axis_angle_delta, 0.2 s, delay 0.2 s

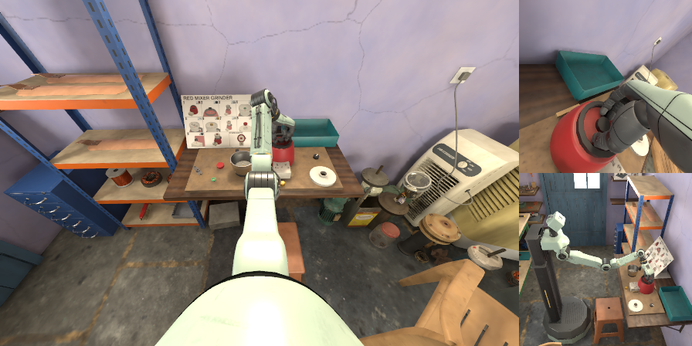R 850 -110 152, 1 -1 -100, 49 -87 1, 40, tips 22 25 149, 31 85 150, 8 84 149, -14 48 79. Base. Head 0 46. Camera 110 0 665, 69 0 -72, 0 -100 0

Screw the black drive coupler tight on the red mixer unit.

position: 0.0 -0.1 -0.1; rotation: 0.00 0.00 1.00 36.1; gripper: 3.9; thumb: -0.2 0.2 0.0; index: 0.0 -0.1 0.0; middle: 0.0 0.0 0.0; ring: 0.0 0.0 0.1
base: 0.0 0.0 0.0
head: -0.1 0.0
